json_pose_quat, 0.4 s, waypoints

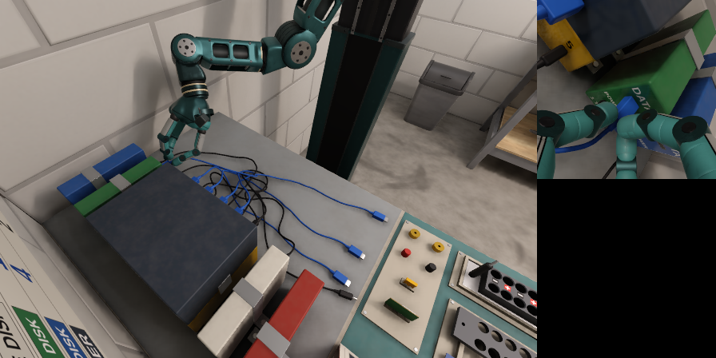R 564 -201 104, 75 -4 -66, 28 -88 37, 7, tips 0 -18 152, 0 0 143, -15 9 152. Base. Camera 779 236 542, -53 -36 -77, -59 81 3
{"arm": {"position": [0.564, -0.201, 0.104], "rotation": [0.117, 0.887, 0.210, 0.394], "gripper": 0.007, "thumb": [0.000, -0.018, 0.152], "index": [0.000, 0.000, 0.143], "middle": [-0.015, 0.009, 0.152]}, "base": [0.000, 0.000, 0.000]}

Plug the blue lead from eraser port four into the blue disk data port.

{"arm": {"position": [0.543, -0.200, 0.118], "gripper": 0.023, "thumb": [0.000, -0.022, 0.152], "index": [0.015, 0.009, 0.151], "middle": [-0.018, 0.011, 0.152]}}
